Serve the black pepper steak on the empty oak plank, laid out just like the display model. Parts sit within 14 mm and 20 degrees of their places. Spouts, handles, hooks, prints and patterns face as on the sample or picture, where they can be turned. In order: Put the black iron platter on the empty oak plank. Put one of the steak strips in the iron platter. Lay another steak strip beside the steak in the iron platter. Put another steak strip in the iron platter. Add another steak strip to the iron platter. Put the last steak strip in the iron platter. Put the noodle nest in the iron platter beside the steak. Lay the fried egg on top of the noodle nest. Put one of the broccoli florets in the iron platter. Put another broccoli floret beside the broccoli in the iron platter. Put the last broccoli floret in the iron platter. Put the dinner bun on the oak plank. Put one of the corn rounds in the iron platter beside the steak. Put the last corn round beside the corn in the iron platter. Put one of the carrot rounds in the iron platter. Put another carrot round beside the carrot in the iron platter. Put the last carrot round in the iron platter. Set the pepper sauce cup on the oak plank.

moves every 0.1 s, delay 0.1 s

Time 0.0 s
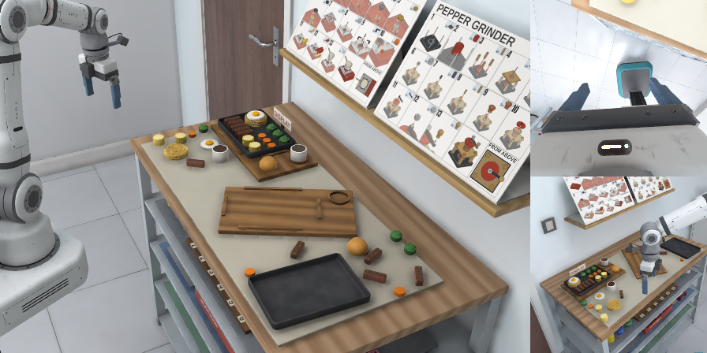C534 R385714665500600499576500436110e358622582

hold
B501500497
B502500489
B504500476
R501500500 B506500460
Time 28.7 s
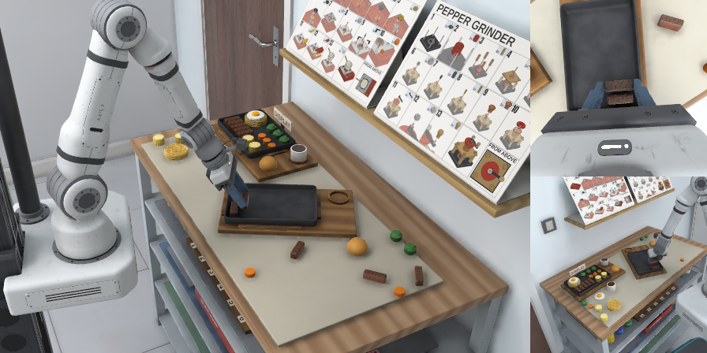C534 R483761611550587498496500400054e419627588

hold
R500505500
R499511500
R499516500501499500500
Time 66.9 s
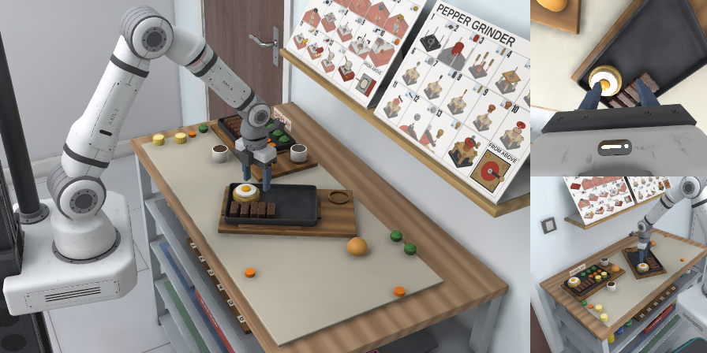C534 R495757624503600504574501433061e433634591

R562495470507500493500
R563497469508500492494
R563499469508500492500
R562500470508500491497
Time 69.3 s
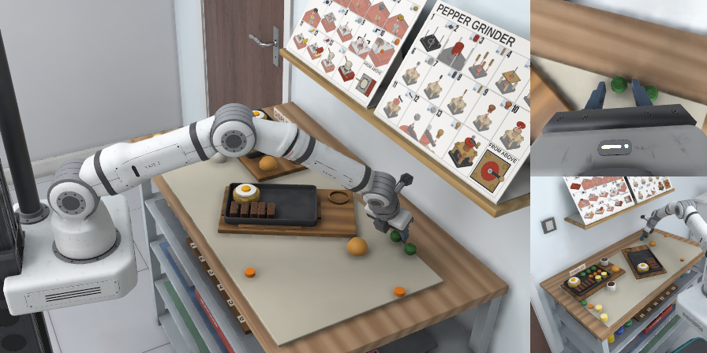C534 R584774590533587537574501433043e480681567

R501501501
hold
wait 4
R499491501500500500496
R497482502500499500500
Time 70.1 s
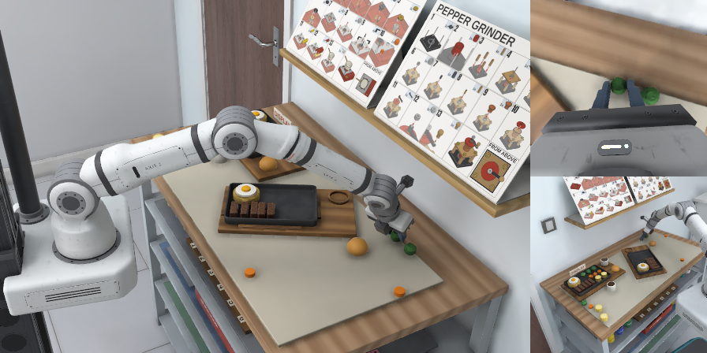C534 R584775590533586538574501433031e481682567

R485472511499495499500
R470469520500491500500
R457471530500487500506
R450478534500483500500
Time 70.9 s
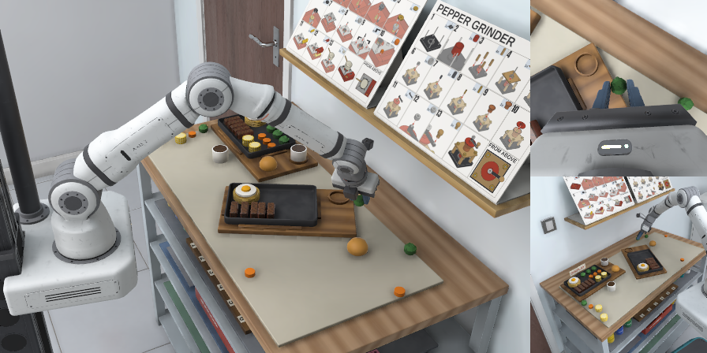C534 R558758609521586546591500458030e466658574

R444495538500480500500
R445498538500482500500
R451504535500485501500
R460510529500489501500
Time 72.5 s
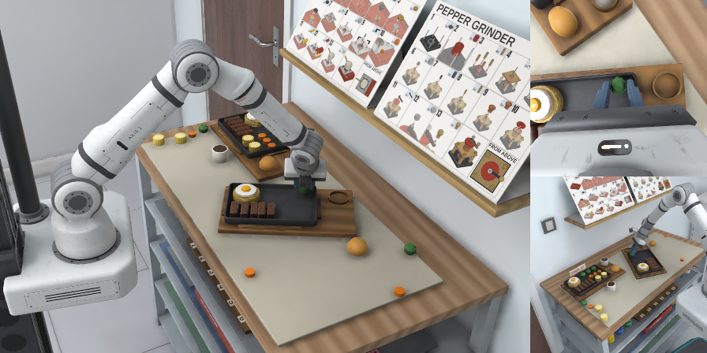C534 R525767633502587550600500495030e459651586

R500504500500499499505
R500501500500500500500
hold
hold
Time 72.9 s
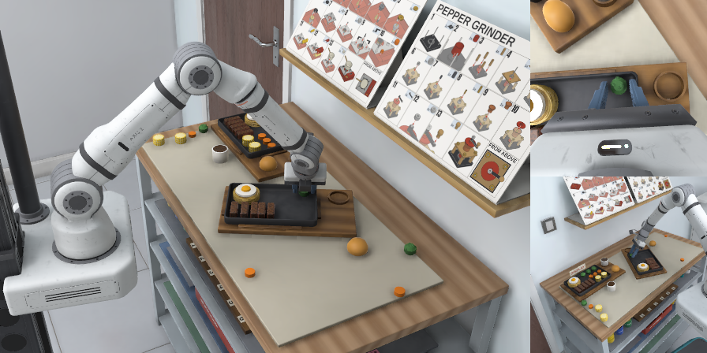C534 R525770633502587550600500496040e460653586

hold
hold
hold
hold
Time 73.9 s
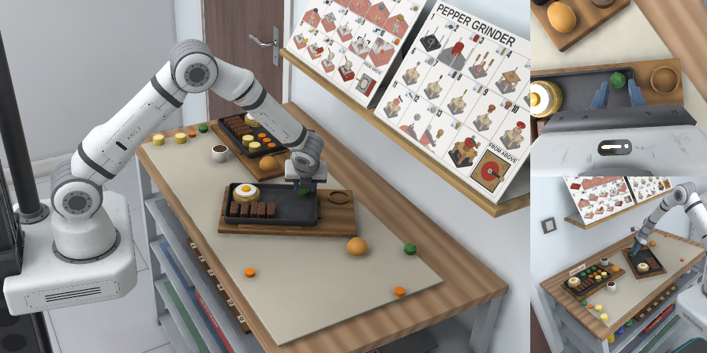C534 R526764629503587550600500493035e458650583

R540485453500513500505
R545492452500515500500
R548495453500517500504
R548498454500518500500
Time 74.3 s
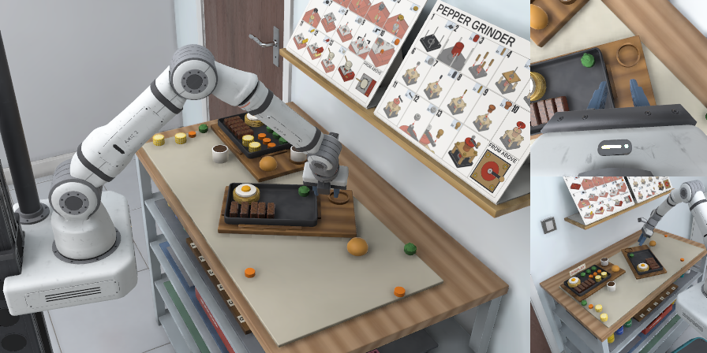C534 R541757610512586549597500476041e460650574

R549499454500518500503
R549501454500518500500
R549502455500518499500
R550504457499516499500
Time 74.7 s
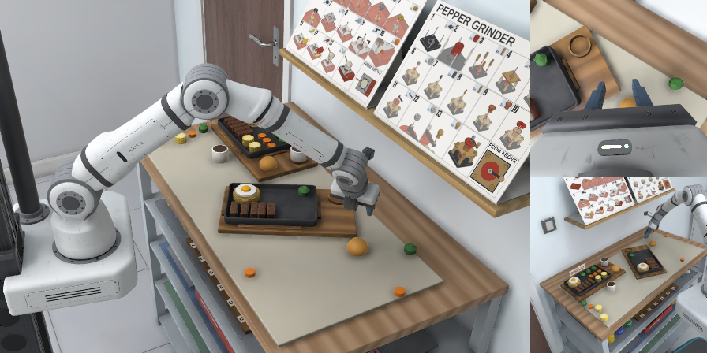C534 R561757591523586545588501452048e467658566

R550507460499514500500
R545513468500511500500
R538517478500509499503
R524517492
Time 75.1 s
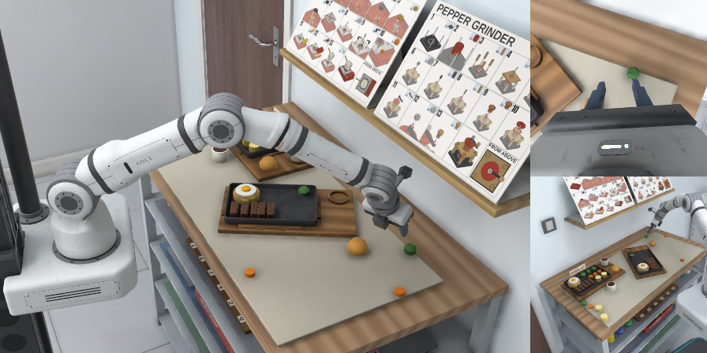C534 R581760575532587538577501436048e476673559

R512515501
R504508504
hold
R500499501
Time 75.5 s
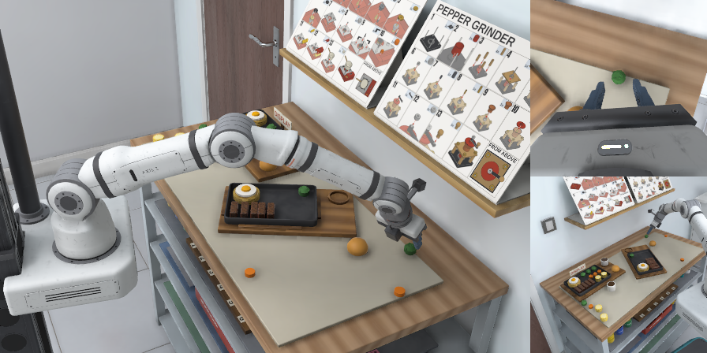C534 R588766573534587537574500433051e481682558

hold
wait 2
R503508504
R506516507
R507522509500501501500
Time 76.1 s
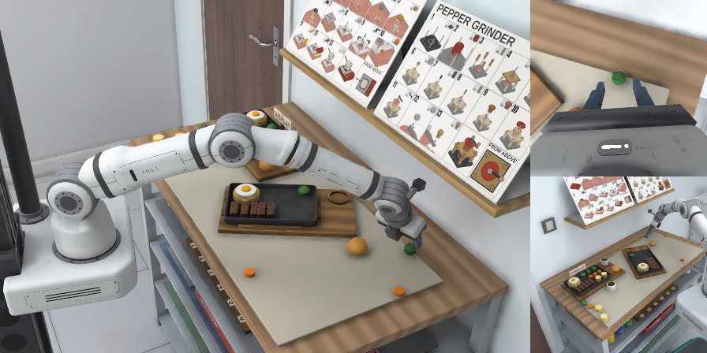C534 R588767573534586537574499433051e481683559

R507519508500501501478
R504512505500500500500
R502506502
R501501500
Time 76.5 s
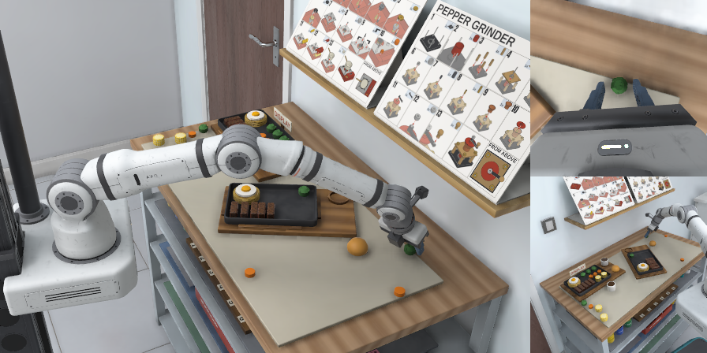C534 R591775577533587537574500432047e484691560

hold
hold
hold
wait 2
R499490501500500500496
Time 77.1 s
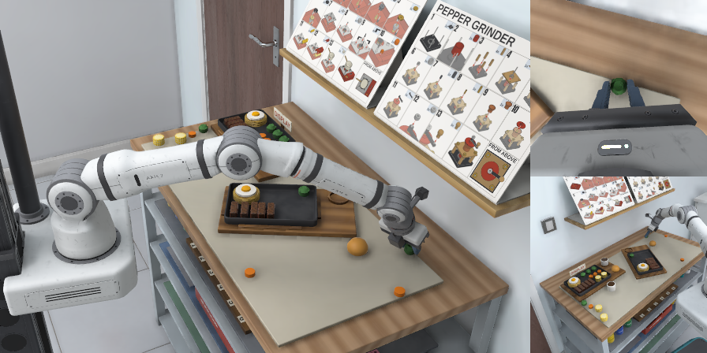C534 R591775577534587537574500432031e484691560

R495480503500499500500
R481471514500497500500
R465471525500494500506
R452474535500492500500
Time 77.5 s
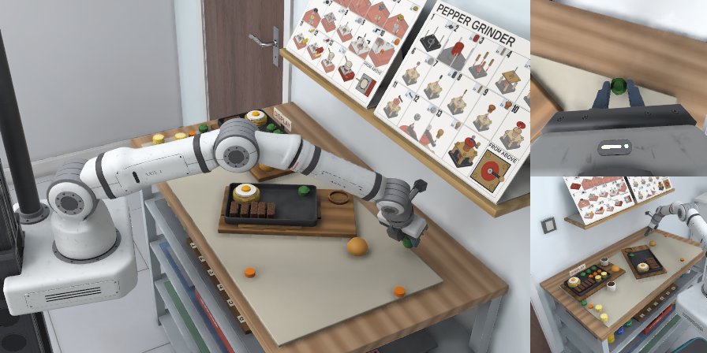C534 R588769579533587537575500434030e481684561

R445480539500490500506
R443486541500488501500
R442489541500487501500
R442492542500487501500
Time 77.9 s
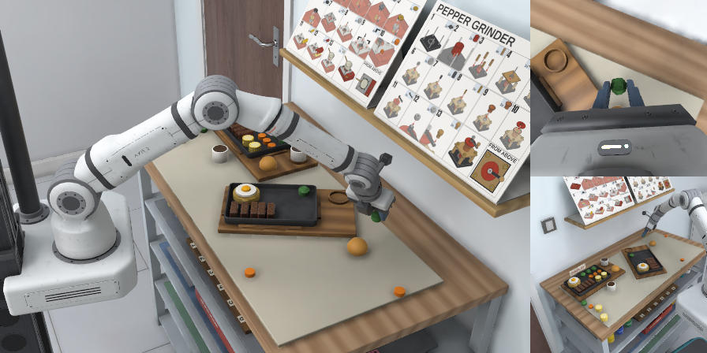C534 R567760594529587541583499444030e470662568

R442493542500487501500
R442494542500487500500
R442495542501487500500
R442497542501488501500
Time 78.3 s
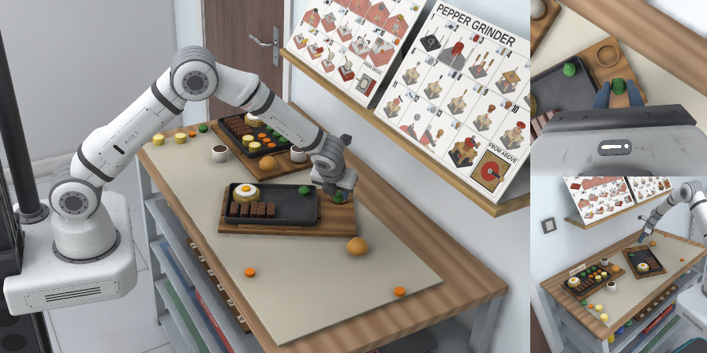C534 R544756611521587545592499460030e458649575

R443499541500489501500
R448504538500491501500
R455509533500493500500
R472515521
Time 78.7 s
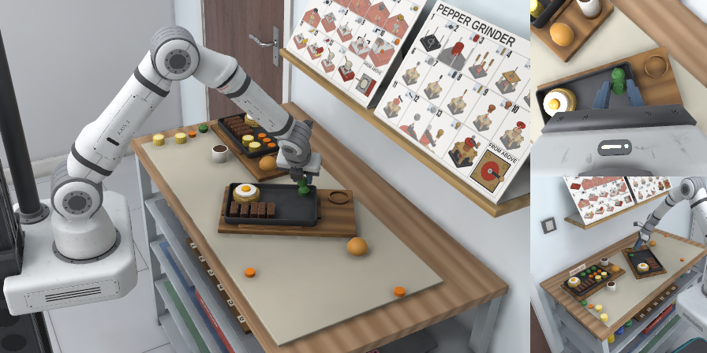C534 R521756628513587548597500474030e448641582

R489516509500498500500
R499511501
hold
hold
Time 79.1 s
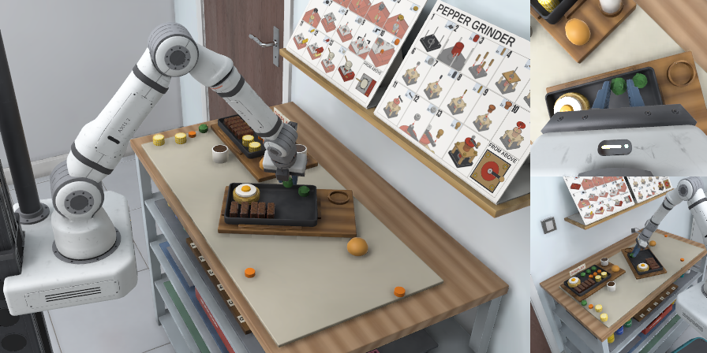C534 R514762634511587549598500478030e447641586

hold
R500505499
R499510499
R499515500
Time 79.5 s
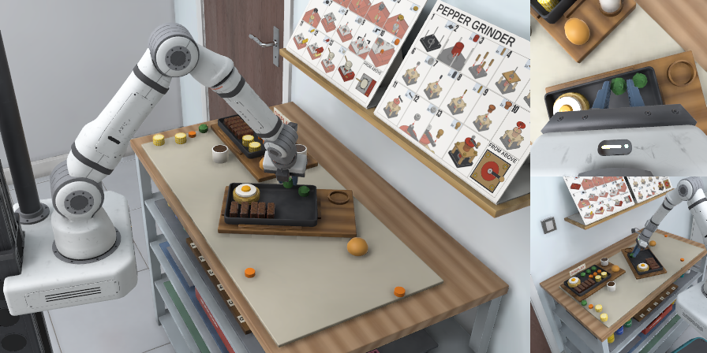C534 R514762634511587549598500478030e448642586

R500516500
R500514500
R500509500500500500510
R500503500500500500505
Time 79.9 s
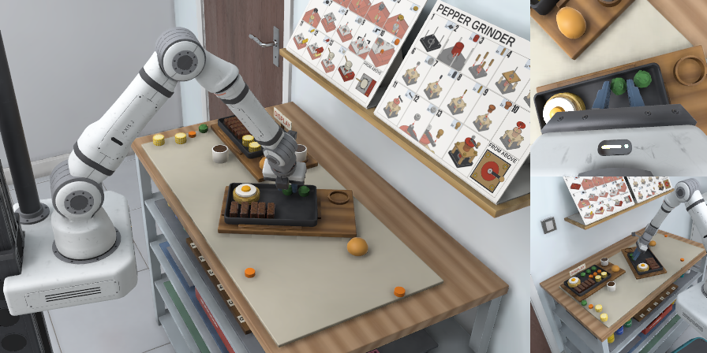C534 R513769634511587548598500478030e451645587

hold
R500500500
hold
hold
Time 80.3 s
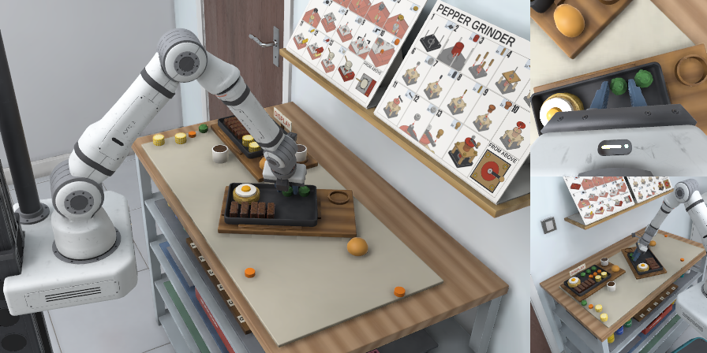C534 R514770634511587548598500478035e452645587

R498493494
R494485490
R482476501498501501500
R469474519496503501500
R460479539494504502500
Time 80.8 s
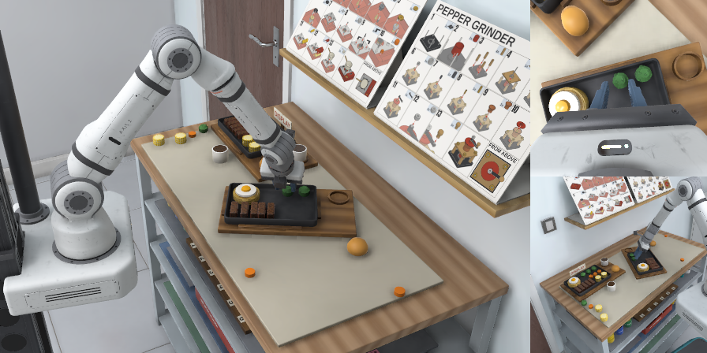C534 R511764632511587548597500478035e447641585

R458487551493505502503
R459494557492505503500
R460497559492506503504
R461498560491506503500
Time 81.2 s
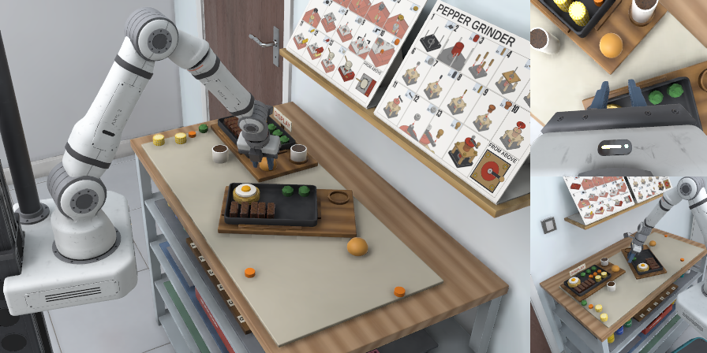C534 R494758651511592538596500472036e434635595

R463499560491507503500
R463500560491507504500
R463500560491508504500
R463501560491508505500
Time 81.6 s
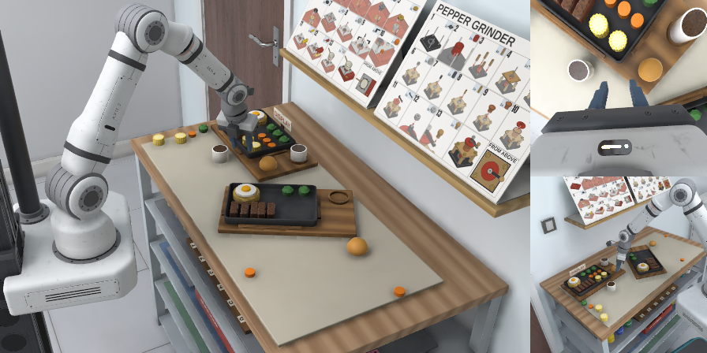C534 R479758676510596525593500463039e427638610

R463502561491507505504
R464503560492506505500
R463503560493506504500
R463505560493506504500
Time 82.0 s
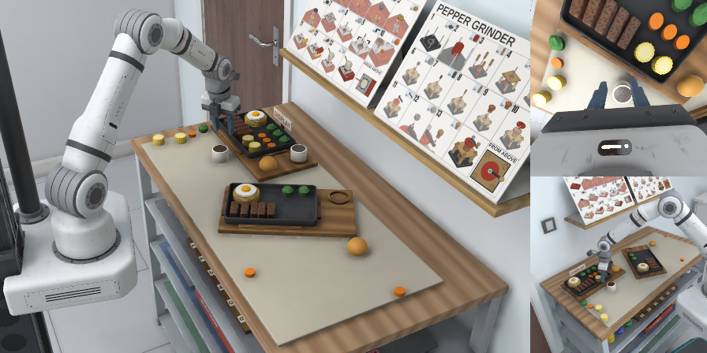C534 R464758701506599512589500454043e422648627

R464507560494505504500
R467511555495504504500
R472513547497503503500
R482516529
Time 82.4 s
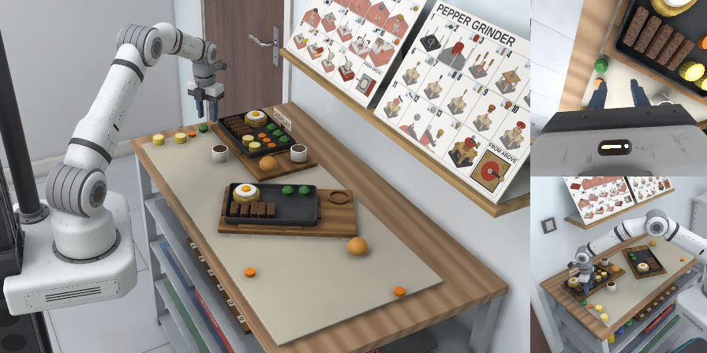C534 R450761725501600502585500448043e418665644

R493516513500501500500
R500510502
hold
hold
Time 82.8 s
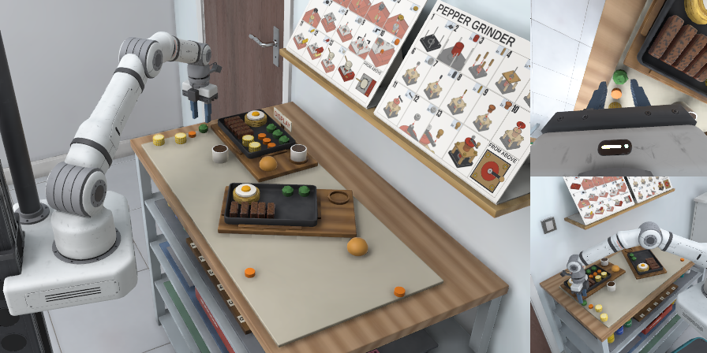C534 R445768733500600500584500446043e417674651

hold
hold
R501508499
R502515498500500501500
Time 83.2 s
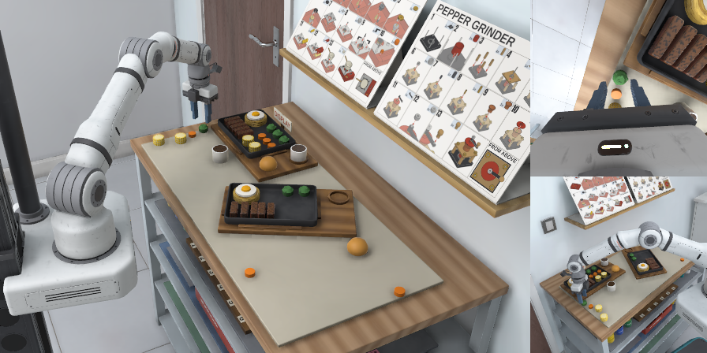C534 R446768733500600500584500446043e417674651

R502520499
R502519500
R500513500
R500506499
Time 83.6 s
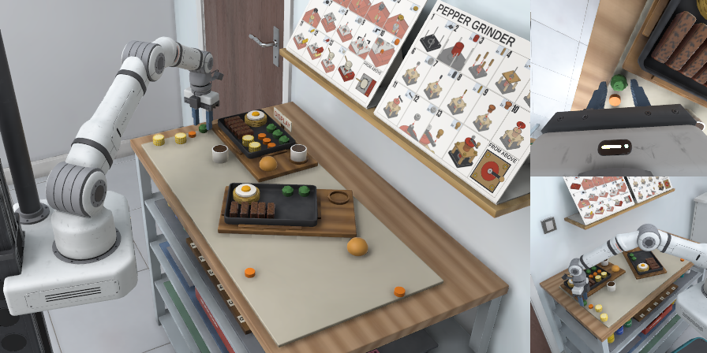C534 R446775733499600500584501446043e418678652

hold
hold
hold
R500500500500500500486
hold
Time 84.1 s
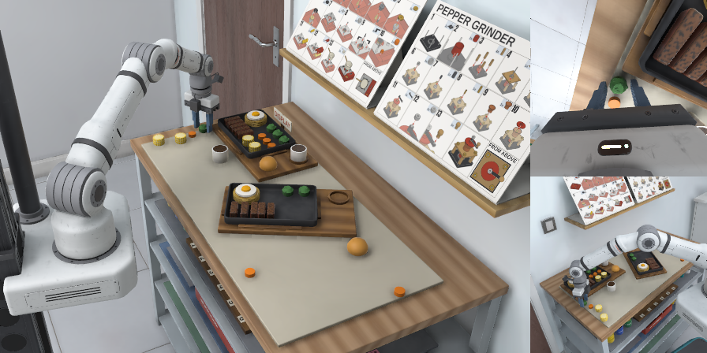C534 R446776732500600500584501446043e418678652

hold
hold
hold
hold
R500491500500500500496
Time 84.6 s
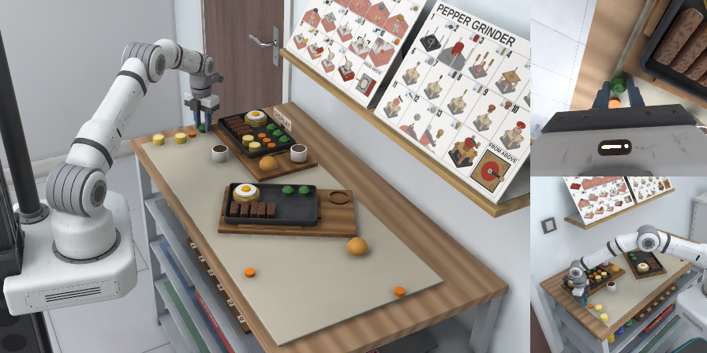C534 R446776732500600500584501446031e418678652

R502482496
R510474482
R520473465500500500506
R528476452
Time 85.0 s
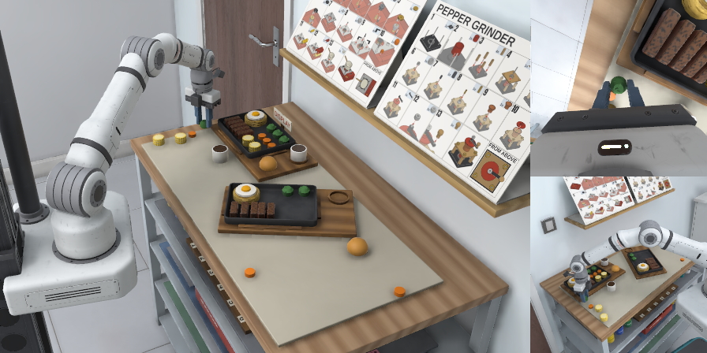C534 R449769728500600501584501446030e418673650

R531481446
R532486443499500500506
R533489442
R533492442
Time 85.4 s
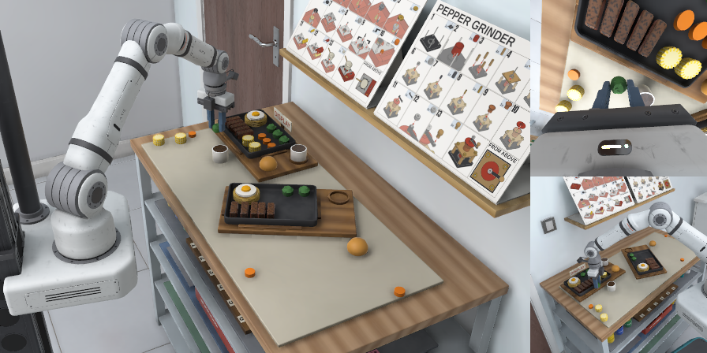C534 R461762706499600501584501446030e423657636

R533493442
R533494442
R534494442
R534495442499500499500
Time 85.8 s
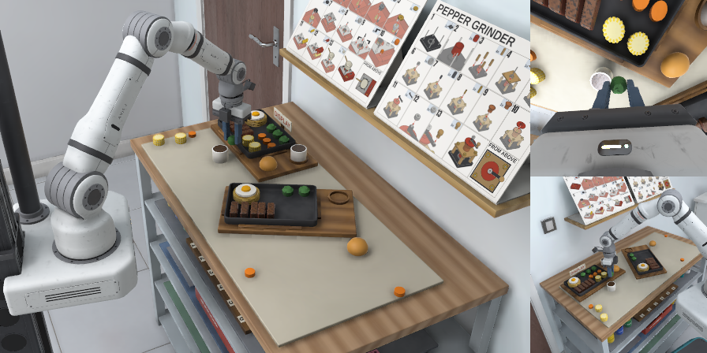C534 R475759682499600501584501446030e428647622

R534496442
R533496442
R533497442
R533499442
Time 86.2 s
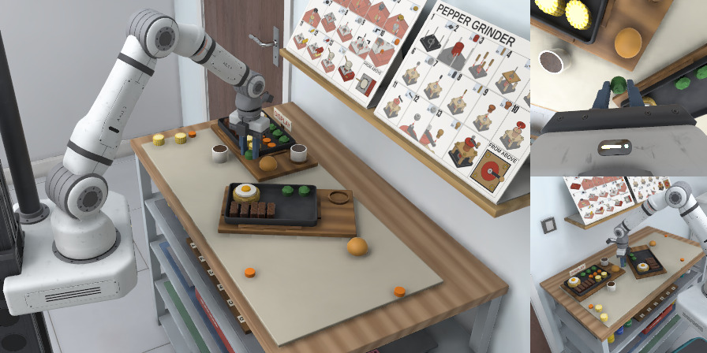C534 R488757658500600500584500446030e433641609

R532502443
R529506450
R523510460
R513514477
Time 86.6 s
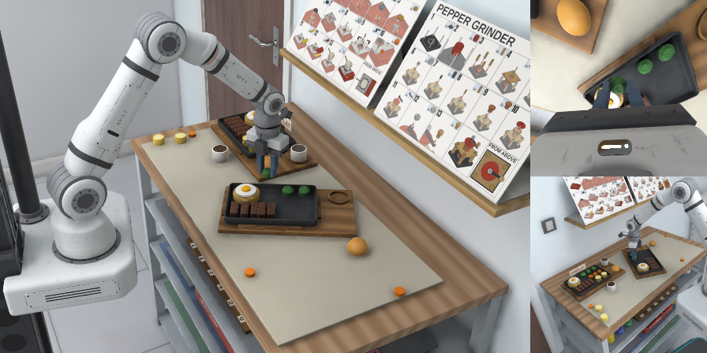C534 R500758636500600500584500446030e439639599

R505515491
R501510499
hold
hold
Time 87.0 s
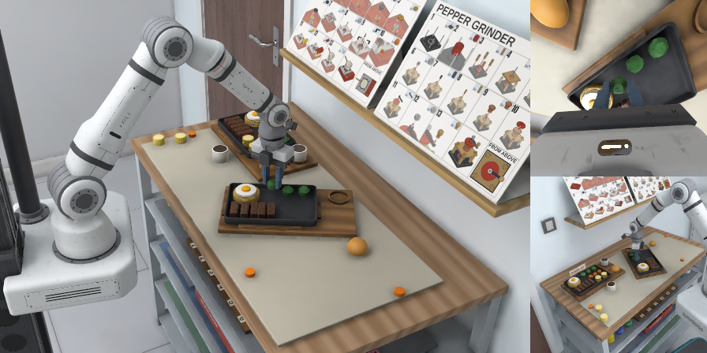C534 R503763631500600500584500446030e443641597

hold
R499504502
R499509503
R499514502
R500515501
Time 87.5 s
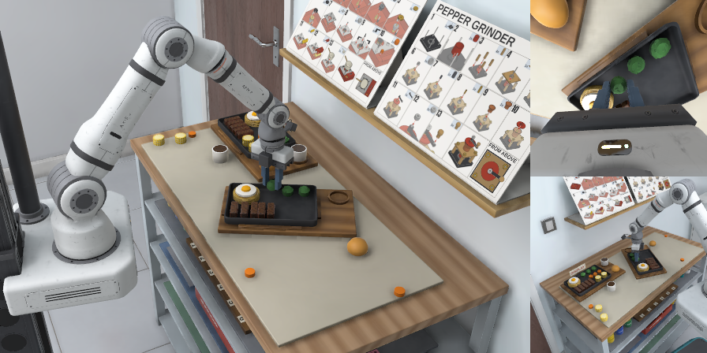C534 R502765632500600500584500446030e443642598

R500513500
R500509500500500500510
R500504500500500500505
hold
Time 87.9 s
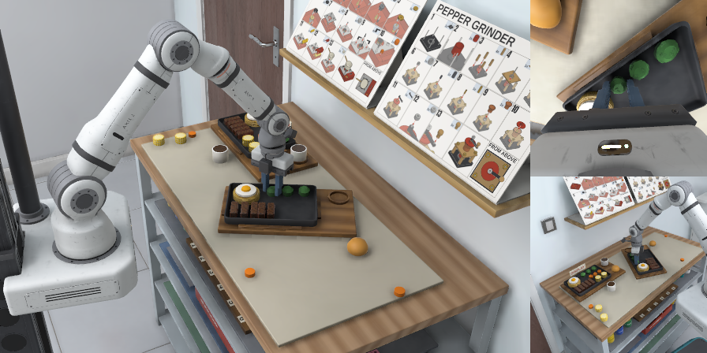C534 R502770632500600500584500446030e446645600

hold
hold
hold
R500489500
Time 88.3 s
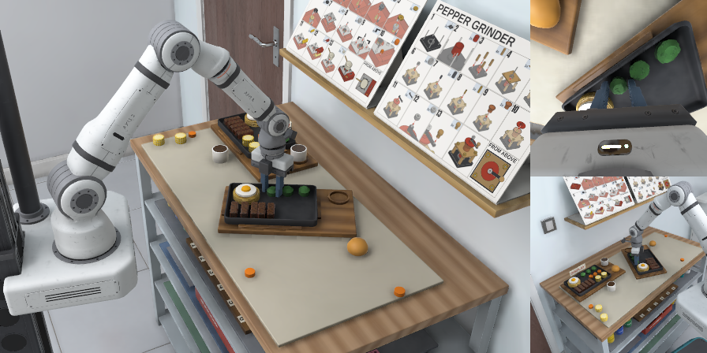C534 R502771632500600500584500446035e446645600

R501478498
R507463491501501499500
R516456481502501498507
R530465466505502497500
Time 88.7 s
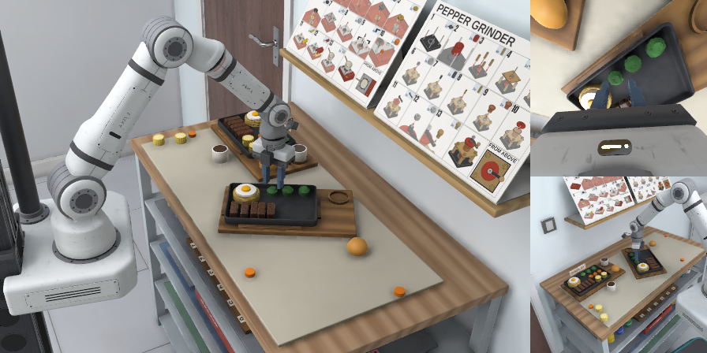C534 R504760630501600501584500446035e443641597

R541481452506504496516
R547494445507505496500
R549499445507505495511
R548503446507505494500
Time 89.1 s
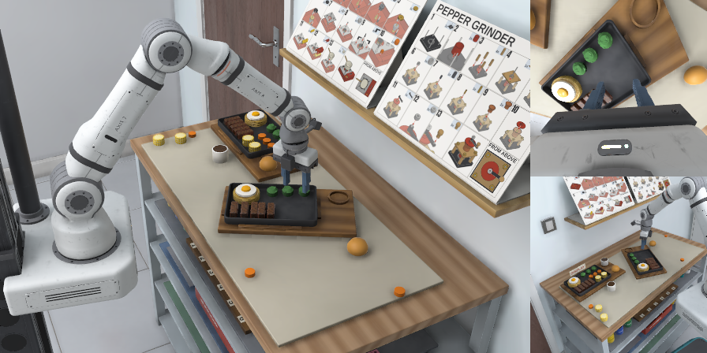C534 R521753611506599509581501441055e444639585

R548505446507506493508
R548507446507505494500
R548510448507505494500
R545515454506504495500
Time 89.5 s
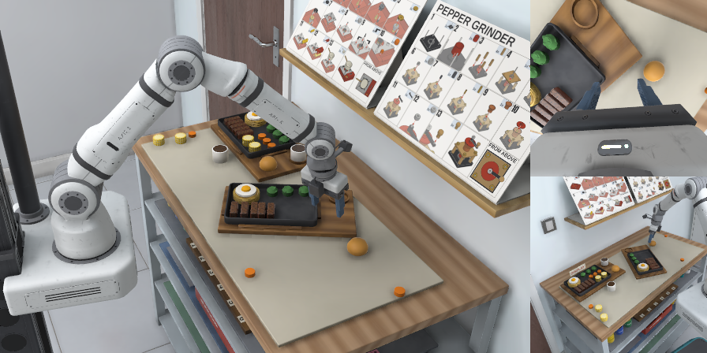C534 R540755589515597519576501436067e453644573

R539519463504503496500
R526521480
R513519495500501498500
R503511503
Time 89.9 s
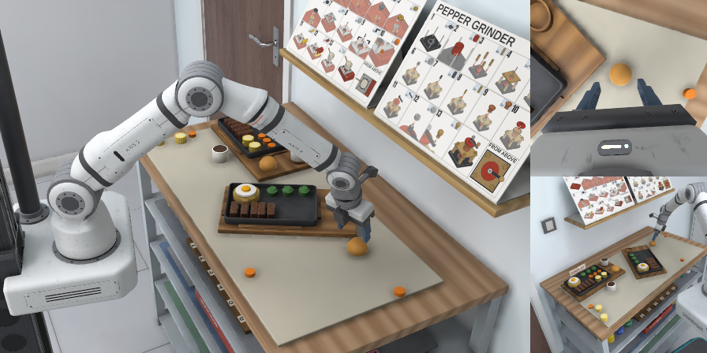C534 R554763576520595523574501433067e464654564

R500503502
hold
hold
R501505501
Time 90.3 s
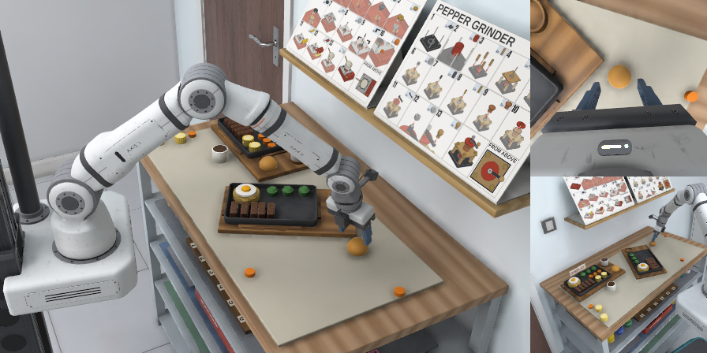C534 R555765576521595523574500432067e465656564

R503510501
R505519503
R506524505
R505521505
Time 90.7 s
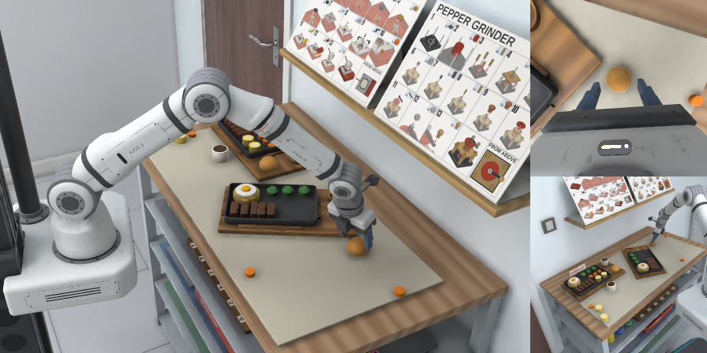C534 R556770577521595523574500432067e467658565

R503515504500500500484
R502508502
R501504501
R501501500
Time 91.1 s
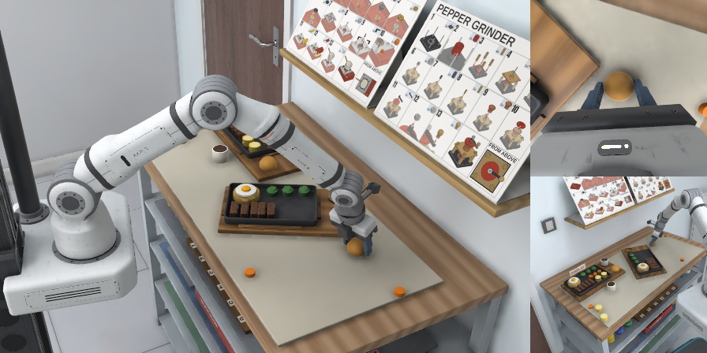C534 R557776578521595523574500432054e471663566

R500500500500500500493
hold
R500500500500500500490
hold
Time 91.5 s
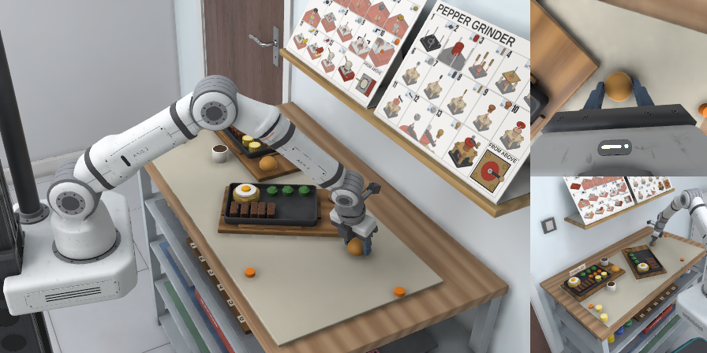C534 R557776578521595523574500432050e471663566

R500500500500500500495
hold
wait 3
R500491500
R499480502
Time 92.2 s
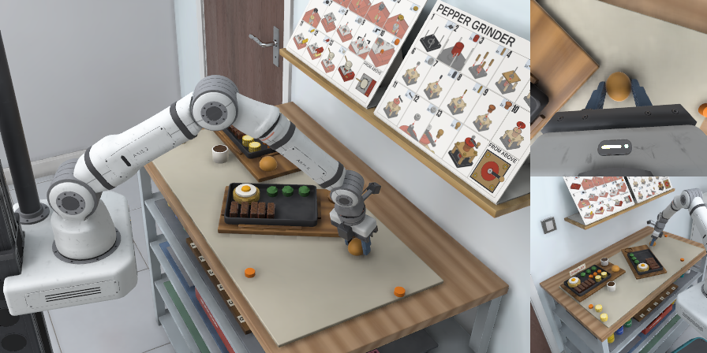C534 R557776578521595523574500432046e471663566

R495468513
R490463526
R486469540
R483481548
